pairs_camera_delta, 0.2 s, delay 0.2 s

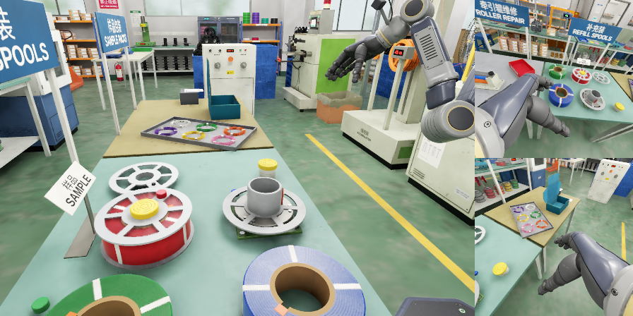R 318 -249 847, -46 87 19, -35 -37 86, 96, tips 15 -12 123, 21 106 124, 4 106 125, -13 107 122, -28 104 102. L 390 -38 262, -37 36 86, 88 -16 44, 96, tips 15 12 123, 21 -106 124, 4 -106 125, -13 -107 122, -28 -104 102. Base. Camera 428, 0 -90 -43

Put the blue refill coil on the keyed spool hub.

R: position x=+0 y=+0 z=-1 | L: position x=+0 y=+0 z=-1 | base forward=+5 left=-4 turn_left=+0.7
